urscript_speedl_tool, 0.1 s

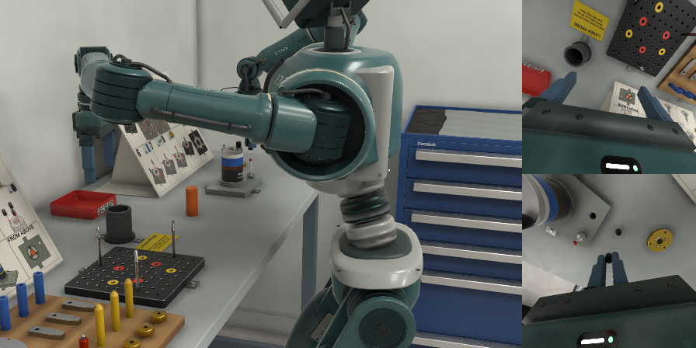R -26 470 1918, 1 100 -1, -52 1 85, 12. L -317 383 1343, 0 100 0, -10 0 -99, 110. Base. Camera 570, 0 28 96, 100 -1 0

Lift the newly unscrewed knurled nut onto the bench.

speedl(in_tool([-0.056, 0.087, 0.122, 0.01, -0.02, 1.86]), a=5) # right
rq_move(255) # right
speedl(in_tool([0.000, 0.000, 0.000, 0.00, 0.00, 0.00]), a=5) # left
rq_move(0) # left
set_base([0.000, 0.000, 0.00])
